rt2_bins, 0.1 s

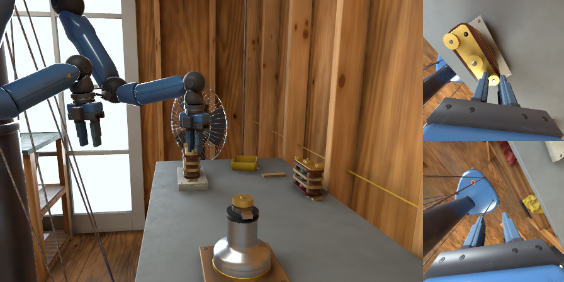R 197 -90 1033, 6 6 -100, 90 -43 3, 38. L 526 -30 989, 0 -1 -100, 75 -66 0, 24. Base. Camera 441 -1072 1227, 13 97 -20, 99 -14 0

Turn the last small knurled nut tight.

0 128 128 128 128 128 128 151 128 128 128 128 129 88 206 128 128 128
